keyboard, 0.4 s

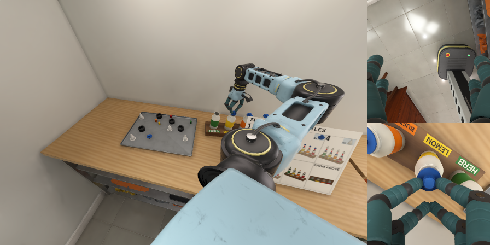R 285 450 574, 0 100 0, -90 0 -44, 15, tips 19 -15 131, 19 16 131, -19 7 130, -19 -4 130. L -527 359 -127, 0 100 0, 58 0 81, 112, tips 19 66 131, 19 -66 131, -19 -66 131, -19 66 131. Base. Head -54 44. Camera 624, 0 70 72, 100 0 0

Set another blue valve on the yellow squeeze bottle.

R> f8 x15
